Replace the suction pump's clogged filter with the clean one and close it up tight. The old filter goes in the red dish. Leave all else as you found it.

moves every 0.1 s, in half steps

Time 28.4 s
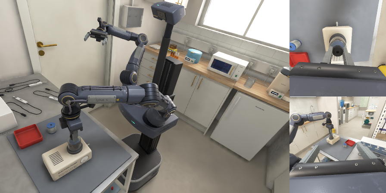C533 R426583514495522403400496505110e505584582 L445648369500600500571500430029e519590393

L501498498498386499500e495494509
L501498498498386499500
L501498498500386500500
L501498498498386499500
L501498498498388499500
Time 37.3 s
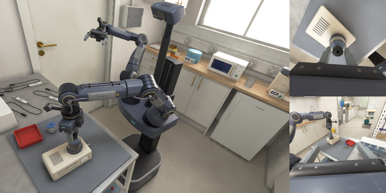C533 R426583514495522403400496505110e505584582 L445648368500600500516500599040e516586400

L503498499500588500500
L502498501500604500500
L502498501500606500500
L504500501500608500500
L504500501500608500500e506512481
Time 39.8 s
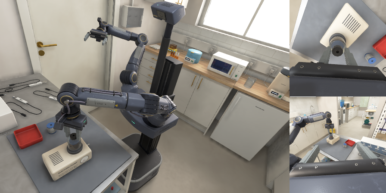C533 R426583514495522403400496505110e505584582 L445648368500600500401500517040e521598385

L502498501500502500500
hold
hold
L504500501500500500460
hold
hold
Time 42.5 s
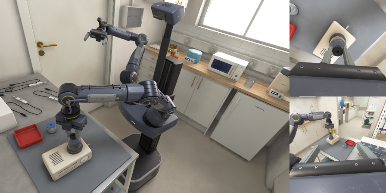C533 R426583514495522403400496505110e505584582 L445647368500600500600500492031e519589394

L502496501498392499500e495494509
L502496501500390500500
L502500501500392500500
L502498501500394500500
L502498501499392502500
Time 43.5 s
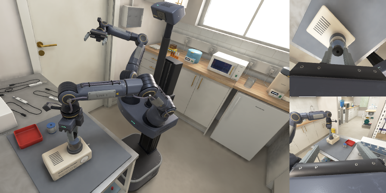C533 R426583514495522403400496505110e505584582 L445646368500600501508499600031e516585401

hold
hold
hold
hold
hold
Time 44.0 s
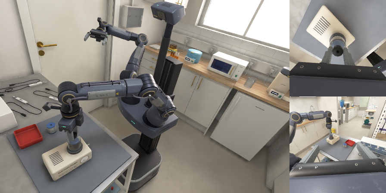C533 R426583514495522403400496505110e505584582 L445646368500600501508499600031e516585401

R506510473502500501470 L504478499
R511524445506500500500 L504458499
R514534421511500499500 L510452501497500501500
R517540411511498499500 L520458502496498505500e529478503
R519542407511498499500 L531470501492492512500
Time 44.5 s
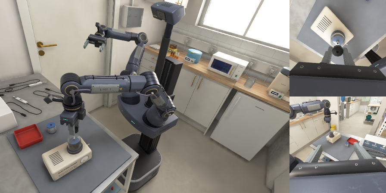C533 R428591499496528404400497504092e505581579 L446637369499600499507501600031e519583402

R516540409511500499500 L539486502487486521500
R517542407511500499500 L547496504484484524500
R516540409511500499500 L553504504483484526500
R515542404511500499500 L557506505483484526500
R516540409510500501500 L557506505483484526500
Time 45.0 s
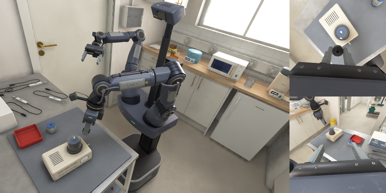C533 R432603471496539408400498503080e498575572 L460637369476595481490516598031e543569408

R516538415510500501500 L553506506484486524500
R513532426509500499500 L548504507485486520500
R510528436507500498500 L541502504488488517500e544480547
R508522448506500500500 L533502502491492514500e527480555
R509518459 L526500504492494512500e516482549
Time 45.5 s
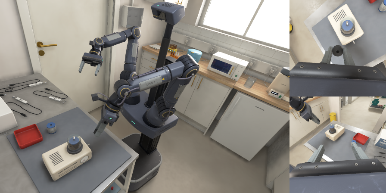C533 R434611454497546411400498502080e487569563 L470638370463587469477524594031e559562420

R508516463504498501500 L526502504493492510500e513486544
R508516463504498499500 L527502502493492510500e513488544
R508516463504500499500 L527502500493492510500e511490545
R508516461504500499500 L527500500491492510500e511492545
R509518459504500499500 L529500503490492512500e509492545
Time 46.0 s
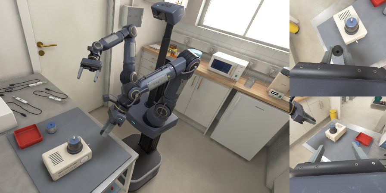C533 R436616442498550413400498501080e480565556 L477639371457580459467528590031e563559432

R509516459504500501500 L529500503492492512500e509494545
R508520454504500501500 L529500503492492512500e507496544
R510530434508500500500 L533500502489490513500e506496548
R514536416511500499500 L534498500490490512500e504496547
R516540409511500499500 L521498500496494507500e501498530
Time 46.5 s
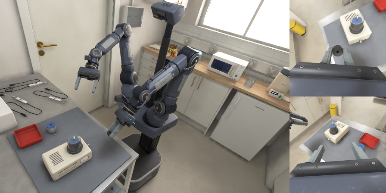C533 R438624424499556417400499501080e471562541 L485639371451571449457531585031e565558444

R514540410511500499500
R515542406511500499500 L502500501500500500500
R514540408509500499500
R516540409511500499500
R516540411510500501500
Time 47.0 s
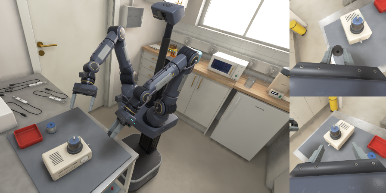C533 R442636399500564424400500500080e463563513 L485639371451571449456530585031e565558445

R516540411510498501500
R512540414511498499500
R510532428509500499500
R509522446
R506510475502500501500
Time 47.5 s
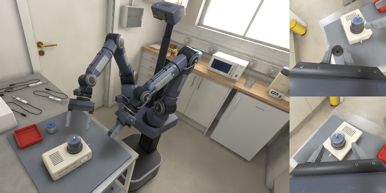C533 R445645379501570429400500499080e465569489 L485639371451571449456530585031e565558445

hold
hold
hold
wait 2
R501496503
R501496504
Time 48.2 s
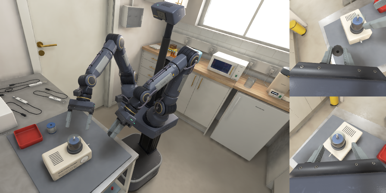C533 R445645379500570429400500499080e465569488 L485639371451571449456530585031e565558445

hold
hold
hold
R502520480500500500497
R502542459500500500497
R502554446
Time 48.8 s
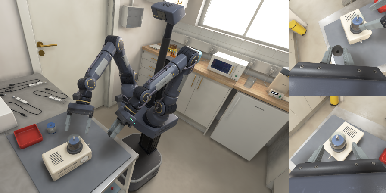C533 R445649375501570429400500499080e464572483 L485639371451571449456530585031e565558445

R501554444
R500548452498502499500
R503536465
R502516482
hold
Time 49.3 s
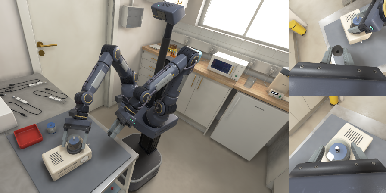C533 R445661363500570429400500500077e463581471 L485639371451571449456530585031e565558445

L501498504
hold
R501500503500500500476
hold
hold
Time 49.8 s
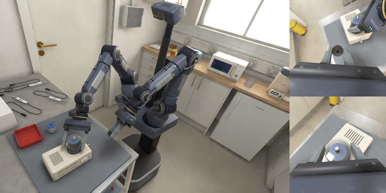C533 R445661363500570429400500500066e463581471 L485639371451571449456530585031e565558445

hold
hold
hold
R501494504
R501480504
R501460503
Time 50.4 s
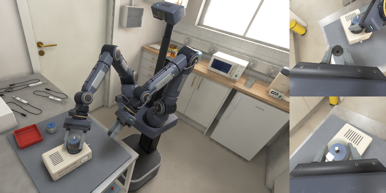C533 R445659363500570429400501500058e464581472 L485639371451571449456530585031e565558445

R501436503
R499416502
R502400507
R505402516
R517442545499498502500
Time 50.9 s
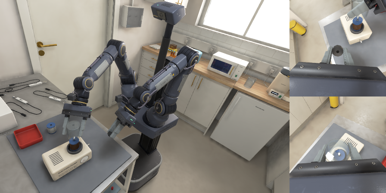C533 R446637365500570429400500500058e470574478 L485639371451571449456530585031e565558445

R529492574
R534534584500498500500
R533560582
R530572579500498500500
R530574577500498500500
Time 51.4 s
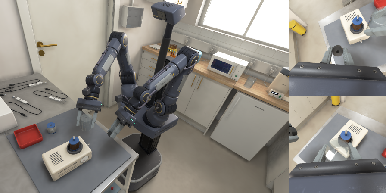C533 R454646384501570428400500498058e469566493 L485639371451571449456530585031e565558445

R528580572
R523586560500498500500
R518594543
R511594526
R506576514501498498500
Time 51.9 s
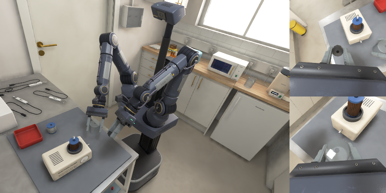C533 R459670398501570428400499497058e452573494 L485639371451571449456530585031e565558445

R504554508
R501526503500500500500
R502508501
hold
hold
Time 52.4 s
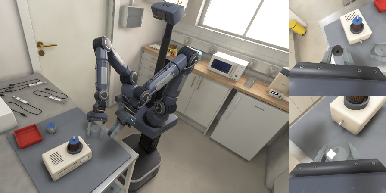C533 R459678399502570429400500497058e446578491 L485639371451571449456530585031e565558445

hold
R499502502
R501508503
R501510503
R502510501
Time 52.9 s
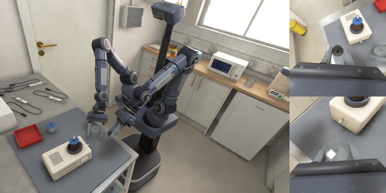C533 R459680399502570429400500497058e445579490 L485639371451571449456530585031e565558445

R500508500
R501498503
hold
hold
hold
R500498500
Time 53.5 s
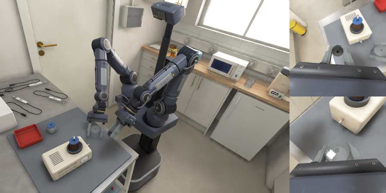C533 R459680399502570429400500497058e445580490 L485639371451571449456530585031e565558445

hold
R500498500500500500517
hold
hold
R501498503
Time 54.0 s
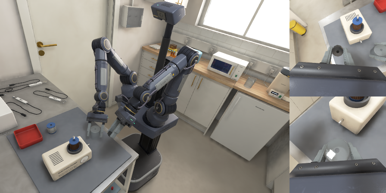C533 R459680399502570429400500497064e445579490 L485639371451571449456530585031e565558445

hold
hold
R500488515
R499466535
R499442556
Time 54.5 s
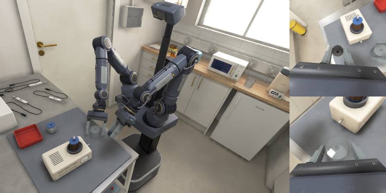C533 R459677402502570429400500497075e446577495 L485639371451571449456530585031e565558445

R498426566
R489422541502500501500
R478430485504500499500
R470434436504502499500
R466444414506502502500
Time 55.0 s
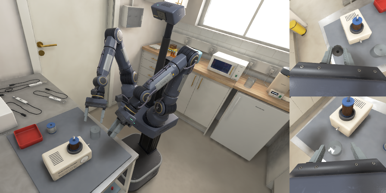C533 R455659406502571430400500497075e462565504 L485639371451571449456531585031e565558445

R467452410506502502500
R467454410506502500500e528514431
R469456417504502501500
R472462428504502501500
R481474452502502501500
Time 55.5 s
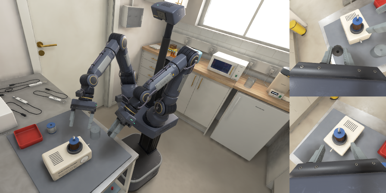C533 R446646381501575434400500499075e470569487 L485639371451571449456530585031e565558445

R491486481
hold
hold
hold
R502522482500500500488
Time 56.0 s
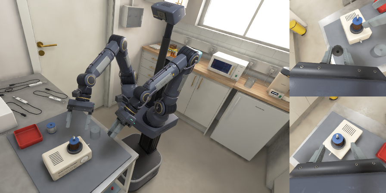C533 R445645378500575434400500499075e470570485 L485639371451571449456530585031e565558445

R502544461
R502560448
R499560449498502499500
R501552456
R502538467
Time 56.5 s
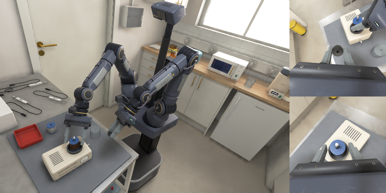C533 R445659366500575434400500500063e468579471 L485639371451571449456530585031e565558445

R501520484
hold
hold
hold
R501498503500500500475
hold
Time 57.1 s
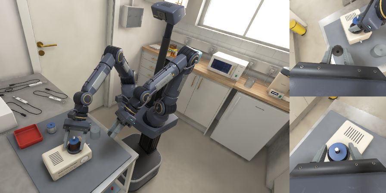C533 R445662363500575434400500500063e468582468 L485639371451571449456530585031e565558445

hold
hold
hold
hold
R499494502
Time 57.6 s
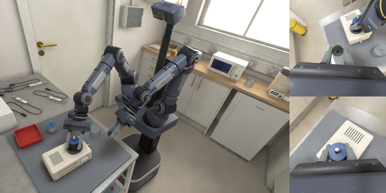C533 R445662363500575434400500500040e468582468 L485639371451571449456530585031e565558445

R499476502
R501456503
R501446503
R501442503
R499440502
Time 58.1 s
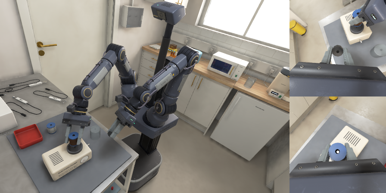C533 R445651363500575434400500500040e471579471 L485639371451571449456530585031e565558445

R499440502
R499438504
R492438504
R463452511499508502500
R431476518500518500500
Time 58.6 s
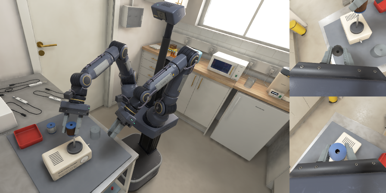C533 R442636364498575434400500502040e472576474 L485639371451571449456530585031e565558445

R409502524500524500500
R402526526500526500500
R402536526498526499500
R399536529497528501500
R401536528499528502500
